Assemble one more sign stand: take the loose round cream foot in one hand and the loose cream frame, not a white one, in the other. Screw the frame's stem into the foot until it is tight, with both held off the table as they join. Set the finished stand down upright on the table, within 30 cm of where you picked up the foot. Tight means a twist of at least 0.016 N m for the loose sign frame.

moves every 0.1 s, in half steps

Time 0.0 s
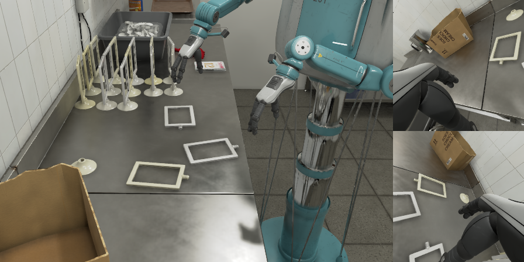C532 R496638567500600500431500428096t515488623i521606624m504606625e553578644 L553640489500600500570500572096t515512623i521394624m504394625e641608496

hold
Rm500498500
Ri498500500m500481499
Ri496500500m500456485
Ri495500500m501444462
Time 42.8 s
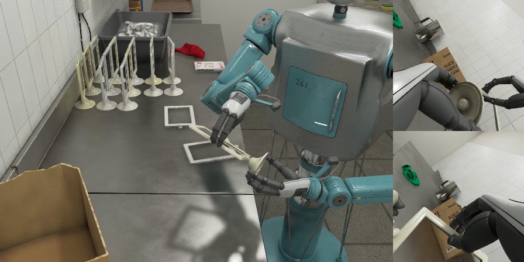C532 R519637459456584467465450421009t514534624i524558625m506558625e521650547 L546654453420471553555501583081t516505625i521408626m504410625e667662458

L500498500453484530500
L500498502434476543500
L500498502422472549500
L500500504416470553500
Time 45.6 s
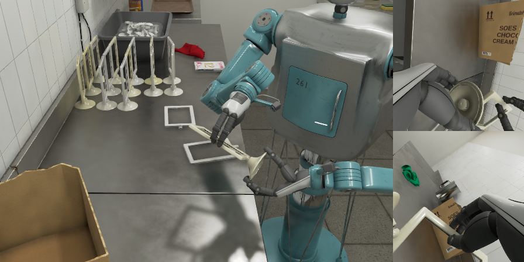C532 R519637459456583467465450421009t514534624i524558625m506558625e521650547 L545654453420469552554425538081t515505625i521409626m504411626e666659453

Rt503517494m500493496 L500496500414470553500
L498496500420470549500
L498498496426472547500e494464444
L500498496432474543500
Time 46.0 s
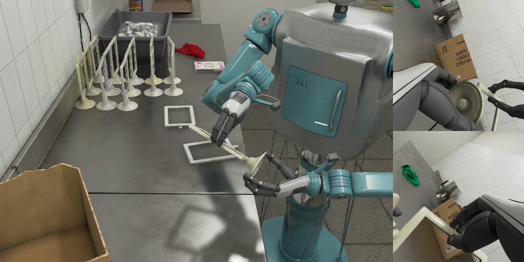C532 R519637459456583467465450421009t515534624i524558625m506558624e521650547 L545654453420471553559482579080t515505625i521409626m504411626e668657452

L504496500440480540500t500491501m500502499
L502496502459486528500t500496501i500503500m500501500
Lt500501500i500499500m500500501
Lm500499500
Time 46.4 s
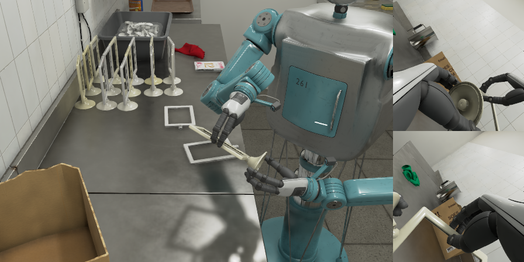C532 R519637459456584467465450421009t515534624i524558625m506558624e521650547 L545653454420472553553511584083t515507624i521408626m504411626e664657450

L500500500500500500500t500501500i500498500m500498500
Lt500501500i500498500m500497500
Lt500502499i500496500m500496500
Lt500503499i500489499m500487500
Lt500503499i500490499m500486500
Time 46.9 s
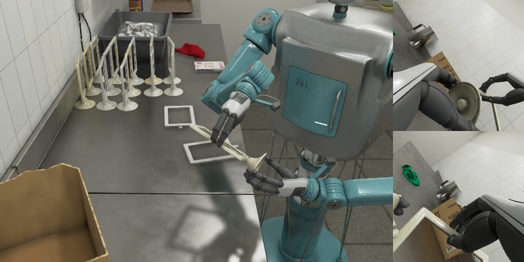C532 R519637459456584467465450421009t515534624i524558625m506558624e521650547 L545653454420472553553511584089t515509624i521404626m504407626e664657450

Li500493498m500489499
hold
Lt500501500
Li500497499
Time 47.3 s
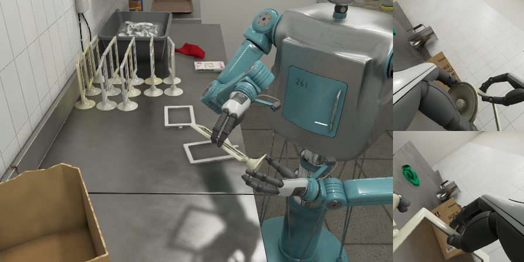C532 R519637459456584467465450421009t515534624i524558625m506558624e521650547 L545653454420472553553511584096t515512623i521399626m504394625e664657450

hold
hold
L504502498506500498500
Ri498492497m500494498 L510504496514502491500
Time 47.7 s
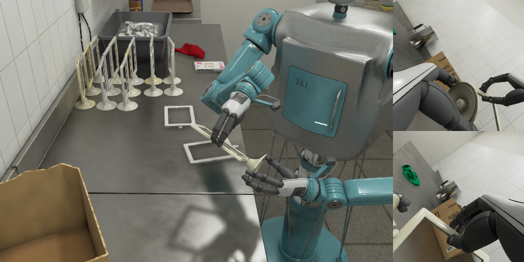C532 R519637459456584467465450421009t515534624i524558625m506558624e521650547 L545653454420471553553509584096t515512623i521396625m504394625e665657450

L516504491527504481500
L518506491541510472500
L512504496553516466500
L504500500559520464500e517536563
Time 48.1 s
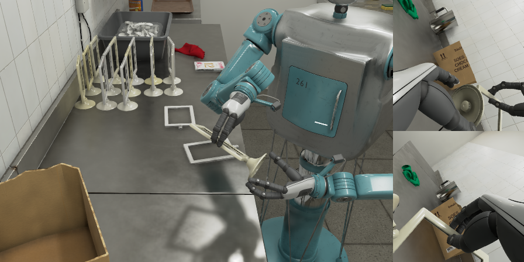C532 R519637459456584467465450421009t515534624i524558625m507558624e521650547 L548654452418472551556482581096t515512623i521396625m504394625e672656452

L500498502561522462500e499542568
L502504498568524455500
L500504496578526449500e481486465
L498504498584528447500
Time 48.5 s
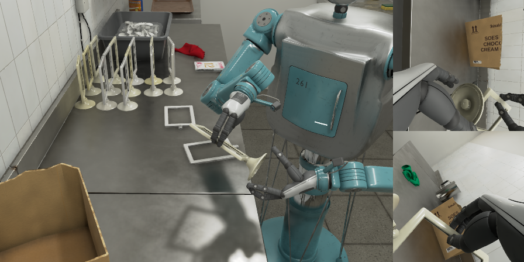C532 R519637459456584467465450421009t515534624i524558625m507558624e521650547 L548654452419471551552426542096t515512623i521396625m504394625e670660458

L498504498584530445500
L498504500584530447500
L500504500584530447500
L500502500586530447500
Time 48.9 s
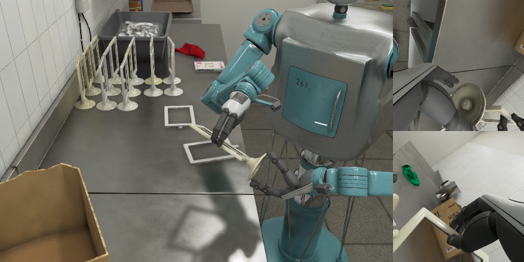C532 R519637459456584467465450421009t515534624i524558625m507558624e521650547 L548655452418472550520404478096t515512623i521396625m504394625e661654446

L500500502586532447500
L500502504584532447500
L500502502584530447500
L500502502584530447500
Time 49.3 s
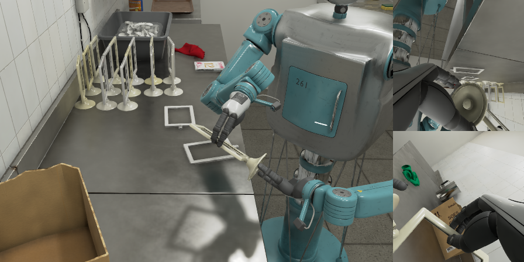C532 R519637459456584467465450421009t515534624i524558625m507558624e521650547 L548656452418472550476438426096t515512623i521396625m504394625e646651441

L500502502584530447500
L500500504584530447500
L502500504586530447500
L502502502586530447500
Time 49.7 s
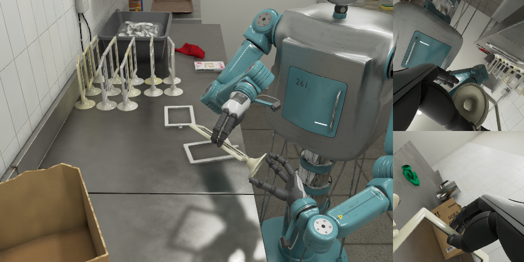C532 R519637459456584467465450421009t515534624i524558625m507558624e521650547 L548655452418472550446507416096t515512623i521396625m504394625e630649444

L502502502584530447500
L500500502584528447500
L502500502586528447500
L502500502586530447500
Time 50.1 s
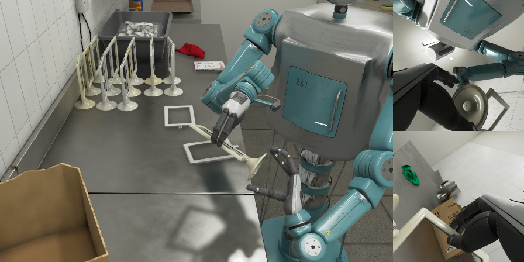C532 R519637459456584467465450421009t515534624i524558625m507558624e521650547 L548655453418472550445565447096t515512623i521396625m504394625e622652451

L502500502586530447500
L502498500586530447500
L502498500586530447500
L502498500586530447500
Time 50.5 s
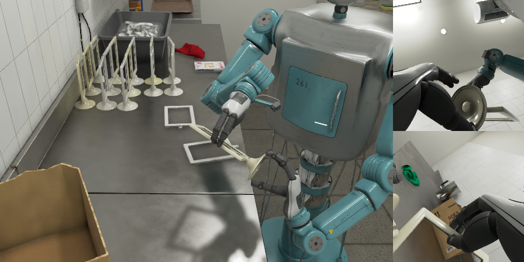C532 R519637459456584467465450421009t515534624i524558625m507558624e521650547 L549655453418472551473596510096t515512623i521396625m504394625e635662460

L502498500586528447500
L502498498584528447500
L500498500584530447500
L500498500586530447500
